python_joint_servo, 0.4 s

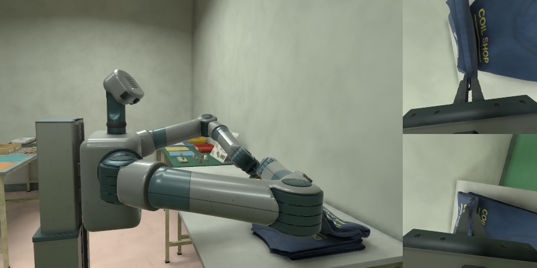R joints 89 42 -91 116 -141 76 170, 738 -179 145, 77 2 -63, -63 -2 -77, 9. L joints 105 20 -111 110 45 -76 14, 733 44 145, 77 2 -63, -63 -2 -77, 9. Torso joints 609. Base. Camera 95 -966 520, 26 96 -11, 97 -26 1
right.servo_j([1.559, 0.726, -1.591, 2.027, -2.461, 1.329, 2.965])
right.gripper.move(0.009)
left.servo_j([1.830, 0.344, -1.939, 1.914, 0.789, -1.326, 0.243])
left.gripper.move(0.009)
torso.move(0.609)
base.move(0.000, 0.000, 0.000)

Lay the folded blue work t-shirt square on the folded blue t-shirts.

right.servo_j([1.371, 0.752, -1.479, 2.140, -2.611, 1.426, 2.980])
right.gripper.move(0.007)
left.servo_j([1.778, 0.332, -1.980, 2.018, 0.688, -1.406, 0.364])
left.gripper.move(0.007)
